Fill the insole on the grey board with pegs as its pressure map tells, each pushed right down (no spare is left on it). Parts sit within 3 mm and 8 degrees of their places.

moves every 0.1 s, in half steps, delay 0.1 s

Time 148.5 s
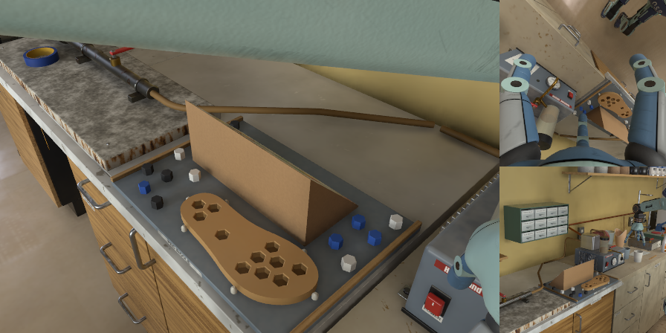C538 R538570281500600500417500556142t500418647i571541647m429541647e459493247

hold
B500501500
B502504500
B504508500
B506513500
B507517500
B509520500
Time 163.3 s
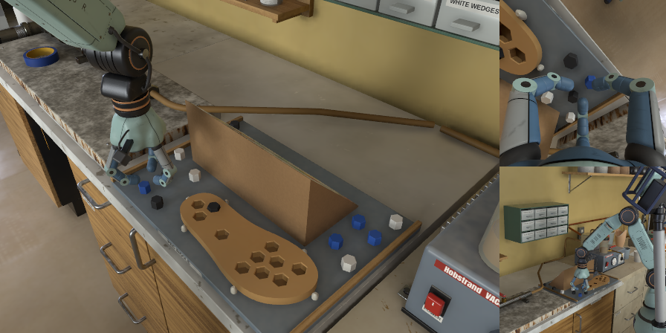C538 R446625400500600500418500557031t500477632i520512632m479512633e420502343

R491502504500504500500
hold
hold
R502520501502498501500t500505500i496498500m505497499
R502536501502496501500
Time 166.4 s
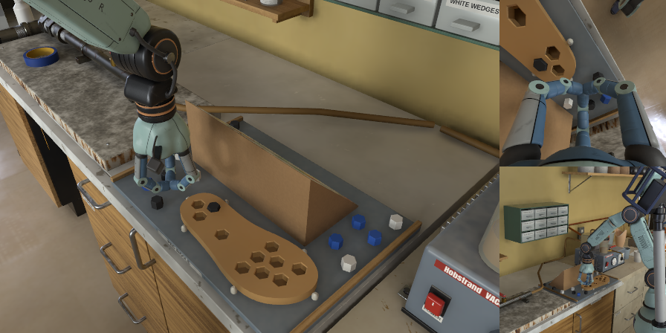C538 R460620390500600500411500545000t500492633i507503634m494504633e423500336

R466484532500530500500
R463482534500536500500
R468486528500538500500
R481492517500526500500
R493496508502510501500
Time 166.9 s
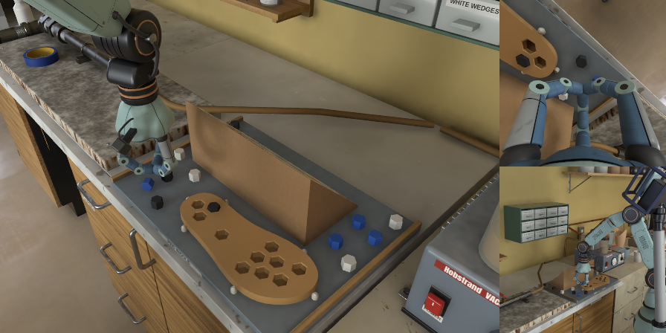C538 R452617397500600500428501569000t500492633i507503634m494504633e420500337

hold
hold
Ri496497497
Rt500499502i499499501m500499501
Rt500486510i515509512m487507511
Rt500460517i535520517m464520518
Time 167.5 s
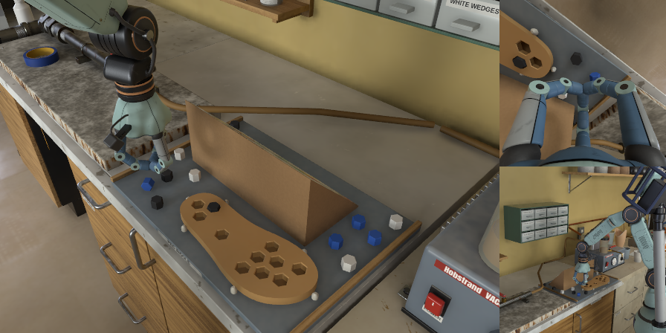C538 R451616398500600500429500571001t500491635i507504635m493504634e420500337

Rt500445514i551530513m448530514
Rt500446504i545526503m454527504
Rt500464496i530517496m470517496
Rt500482495i517510495m483510495
hold
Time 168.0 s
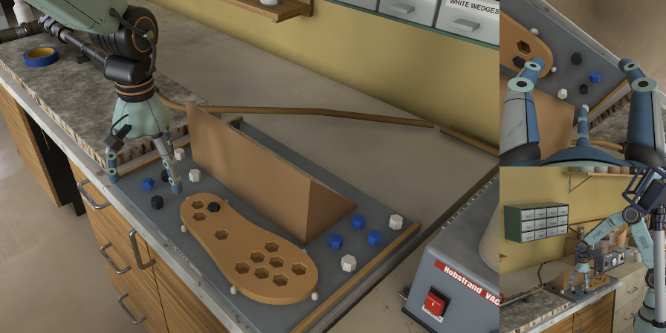C538 R451616397500600500429500571135t500422648i565537649m435537649e420500337

hold
R500500500500506500500t500509500i493496499m507496499
R497500501500514500500t500516500i490495499m510494499
R497502501500520500500i491495499m509495499
R499502502500526500500t500507499i491495499m509495499
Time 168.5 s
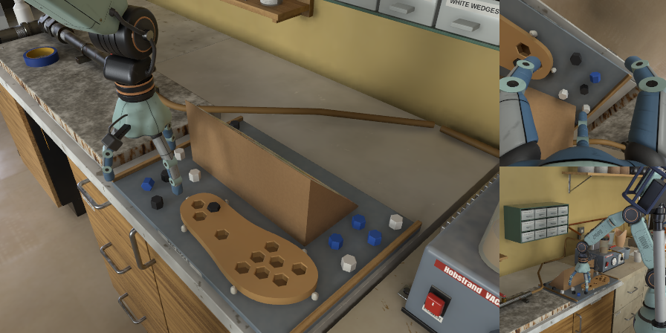C538 R451616398500600500435500576125t500431647i562536647m438535647e420500337

R498502503500528500500t500503500i489494500m510494500
R496502503500526500500t500503500i489494500m511494500
R496502503500528500500t500505500i489493500m511494500
R498502503500528500500t500507500i489494500m511494500
R498502503500528500500t500508500i489494500m511494500
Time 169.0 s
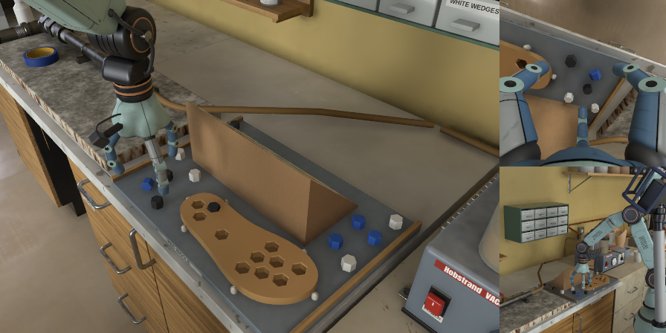C538 R450617398500600500457500590096t500439647i546527646m453527646e420500338

R496502503500526500500t500509500i489494500m511494500
R496502503500526500500t500509500i490494500m510494500
R497502501500528500500t500509500i490494500m510494500
R497502501500528500500t500511500i490494500m510494500
R496502503500528500500t500512500i491495500m509495500
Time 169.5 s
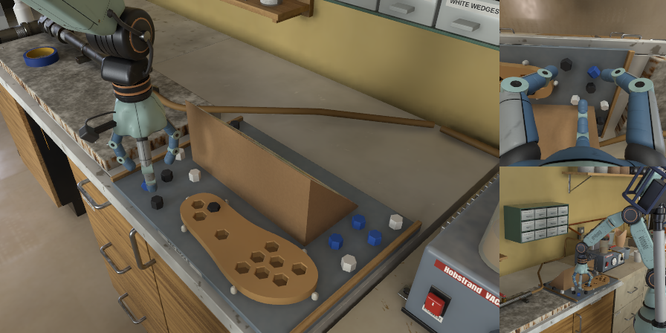C538 R450617399500600500482500598063t500453647i531518646m469518647e420500338

R498502503500528500500t500512500i496498500m504497500
R498502503500526500500t500512500i497498500m504498500
R496502503500526500500t500503499i496497499m505497499
R496502503500528500500t500512496i482490493m518490493
R499502502500528500500t500504499i497498499m504498499
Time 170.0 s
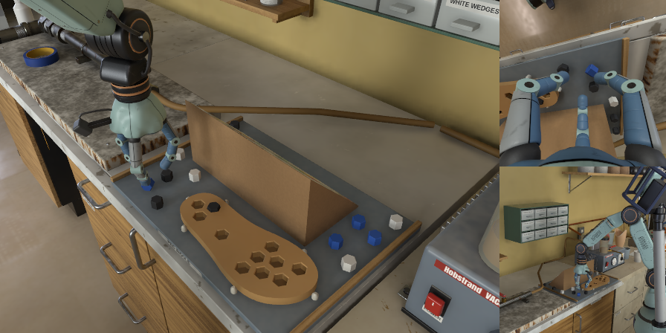C538 R449618400500600500508500600039t500468646i522513646m478513646e420501339

R498502503500528500500t500513497i489494495m511494495
R498502503502528501500t500499502i509505503m491505503
R496502503502528501500i508505503m491505503
R497502501500526500500i509505504
R498502503500526500500
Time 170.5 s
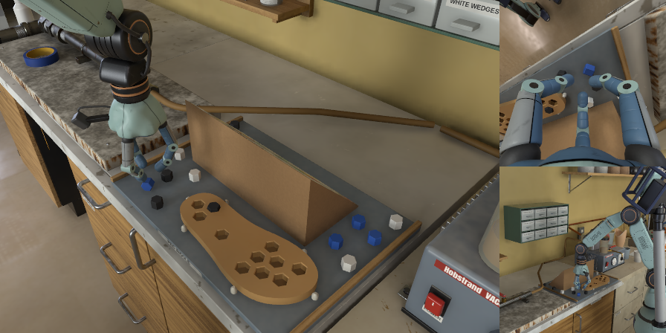C538 R448619400500600500534500594033t500474646i521512646m479512646e420501340

R498502503500528500500
R496502503500528500500
R496502503500528500500
R498502503500528500500
R498502503500526500500
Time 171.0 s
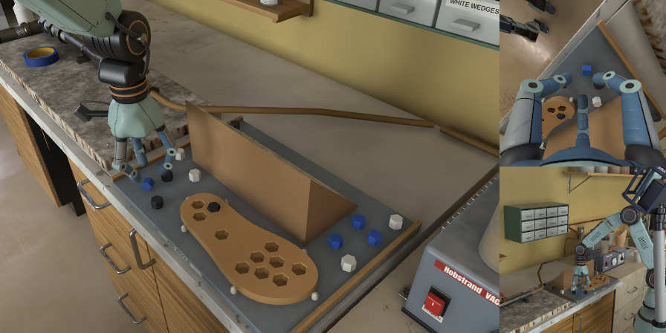C538 R447619401500600500558500582037t500473646i523513647m477513646e420501341

R496502503500526500500
R496502503500528500500
R496502503500528500500
R498502503500526500500
R499502502500526500500
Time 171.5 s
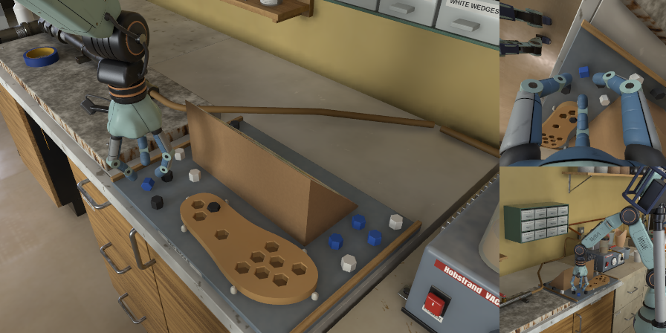C538 R447620402500600500577500564037t500473646i523513647m477513646e420502341

R499502502500528500500
R496502503500528500500
R496504503500528500500
R499508502500524500500
R500506500500514500500
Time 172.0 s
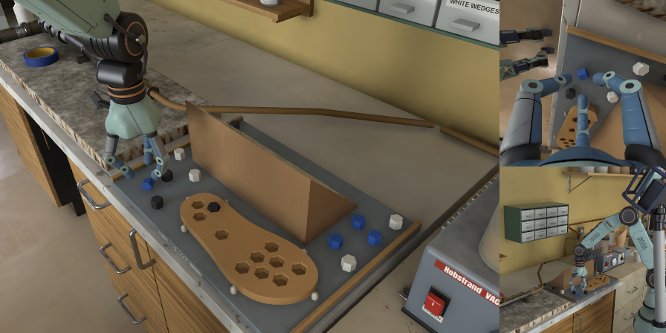C538 R446621402500600500591500541037t500473646i523513647m477513646e420502342

hold
hold
R499522502
R499542502
R499538502
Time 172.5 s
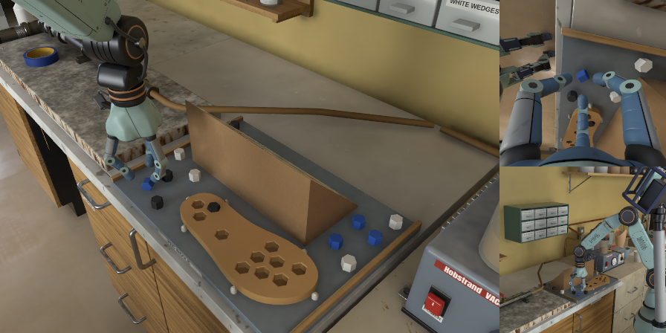C538 R446624403500600500593500538037t500473646i523513647m477513646e421504345

R500522500
R500510500
hold
hold
hold
Rt500511500i491495500m509495500
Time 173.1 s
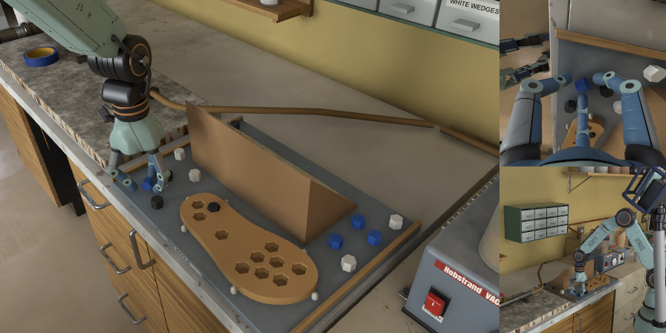C538 R446629403500600500593500538037t500473646i523513647m477513646e422505347

R500502500t500507498i491494496m509495497
Rt500503500i496498500m503498500
Rt500503500i498499500m500499500
Rt500511496i488493494m512493494
Rt500520490i476486484m525486485
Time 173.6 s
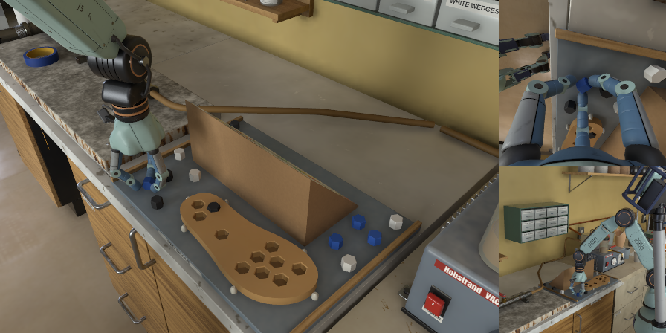C538 R446629403500600500593500538019t500483646i515508645m483509645e422505347

Rt500524486i471483478m530483478
Rt500521487i473486480
Rt500520488i473488481m528484480
hold
R500494500i472488481
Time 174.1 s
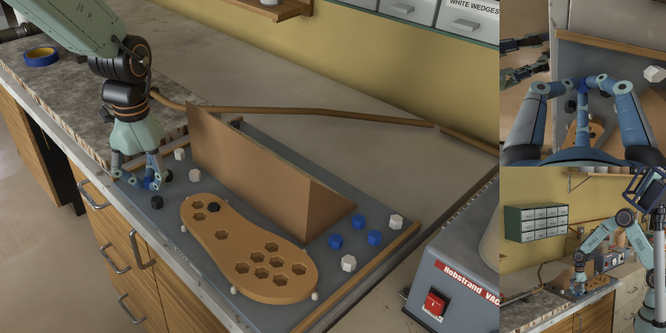C538 R446629403500600500593500538015t500486644i514506644m485508645e422505347

R500466500m528484479
R500442500500498500500
R499456497500486500500
R500486496500472500500
R500500496500466500500
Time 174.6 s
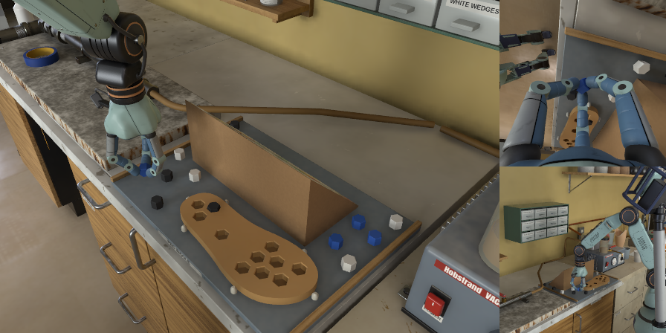C538 R446620402500600500588500548015t500486644i513506644m485508645e420502342

R500500496500466500500t500519489i472489481
R500500496500466500500
R498500495500466500500
R498500495500466500500
R500500496500466500500
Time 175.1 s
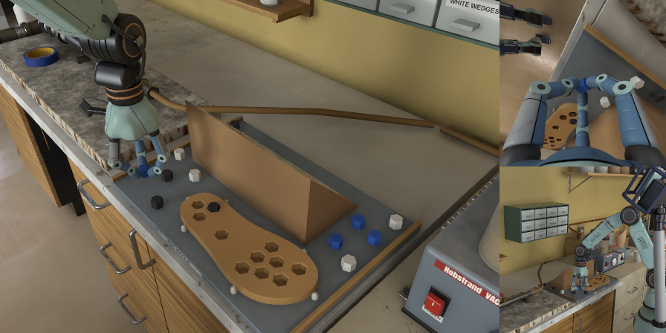C538 R446620401500600500568500574015t500486644i513506644m485508645e419501341

R500500496500466500500t500518490i472490482
R500500496500466500500
R500500496500466500500
R498500495500466500500
R498500495500468500500
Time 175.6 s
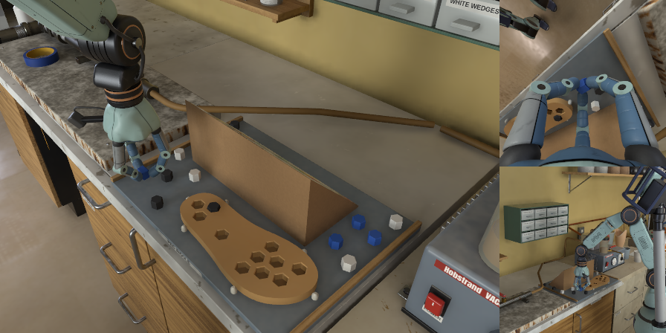C538 R446620400500600500540500592015t500486644i513507644m485508645e419501340

R500500496501470503500
R500504496510480510500
R503506495519494520500t500517490i472491482
R506506494521500523500
R505508496524500523500
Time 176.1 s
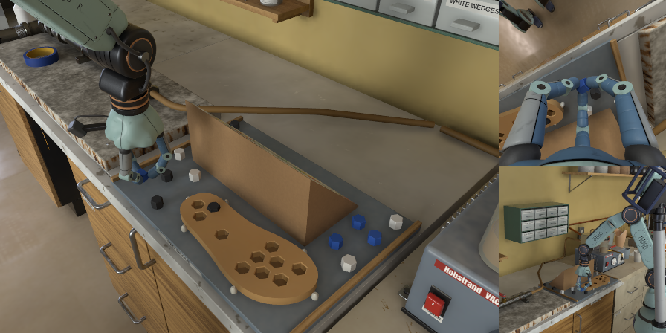C538 R446621399487599512527492596015t500486644i513507644m485508645e421500337

R504508497526500524500
R502508497525500525500
R504508497523500524500
R504508497524500523500
R502508497526500524500
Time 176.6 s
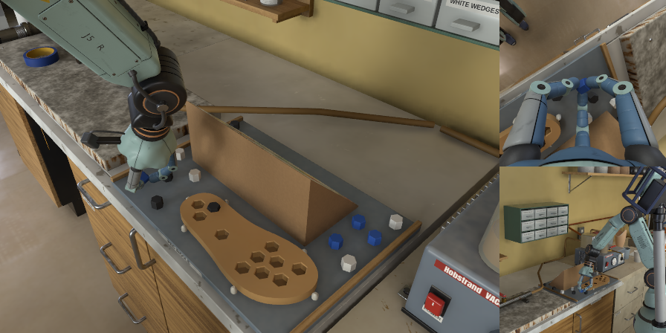C538 R446623399466588533531477592015t500486644i513507644m485508645e429502336

R502508497526500524500
R504510497525500525500
R504510497523498524500
R502510497524498523500t500516491i472492482m529484478
R502510497524500523500
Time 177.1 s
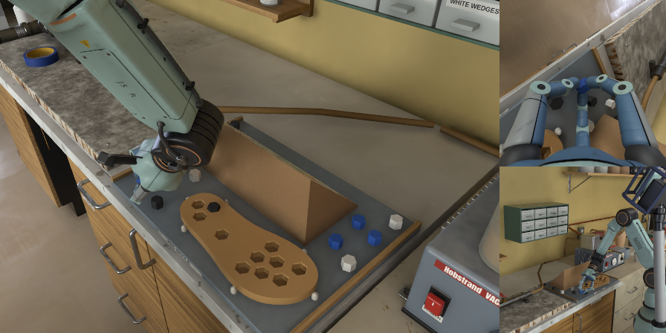C538 R446625398448568551537464586015t500486644i513507644m485508645e441509339

R501514498515500515500
R500516500
R498512499t500511495i477496488m524488484
Rt500509496i479497490m522489486
hold
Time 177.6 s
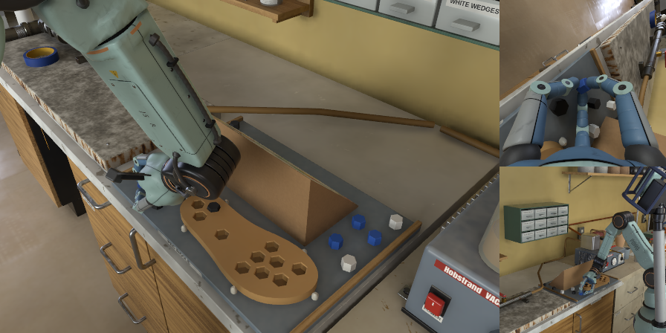C538 R446628398444561556539461583015t500486644i513508645m484508645e446513341

hold
R500498500t500505498i490498495m512494494
R502496501t500501500i500499500m501500500
Rt500498500i502501500m499501500
R500498500t500497500i503502500m498501500
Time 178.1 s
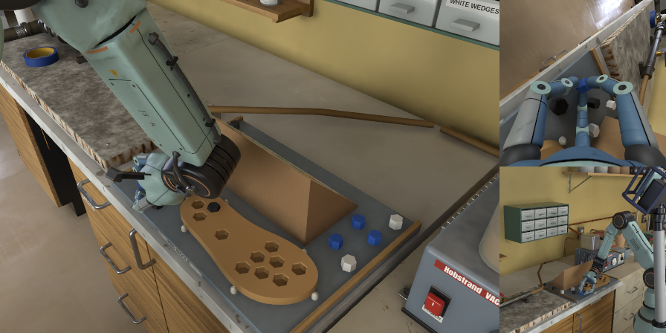C538 R446627398444562556539461583019t500484645i514508645m482509646e446513341

R506492494m499501499
R512482486499500497500
R519470483493500492500t500497500i502501500m500501500
R517464482484500484500t500496501i503501501m499501501
R507470492478500478500t500496501i503501501
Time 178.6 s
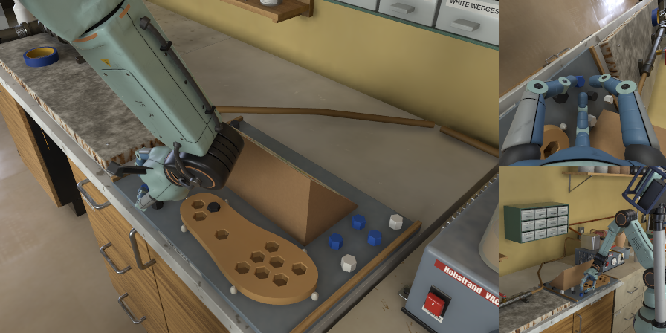C538 R450622395448568552537463585025t500480645i517510645m481511645e441507336

R495480504476500477500t500497501i503501501m499501501
R491484511474500476500i502501501
R491484511475500475500
R491486509475500475500m499500500
R491486509475500475500
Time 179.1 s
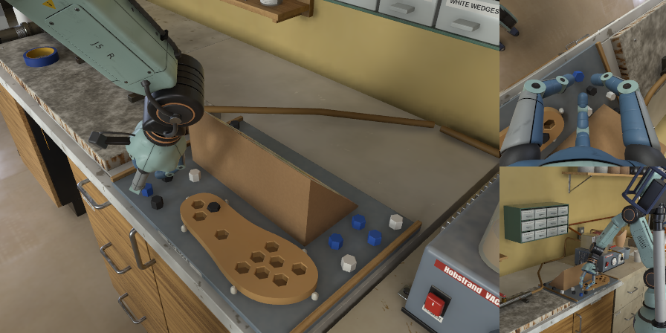C538 R448617396467588533530477592030t500477646i520511647m480512646e427500333

R490486510475500475500
R490486510474500476500
R490486510474500476500
R491486511475500475500
R491486511477500476500
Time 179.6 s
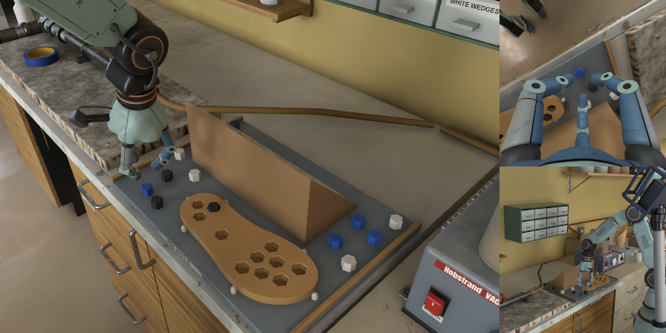C538 R446614398489599511526492596030t500477646i520511647m479511646e419498333

R491488509478500478500
R494492506485502485500
hold
R500500500498500499500
hold
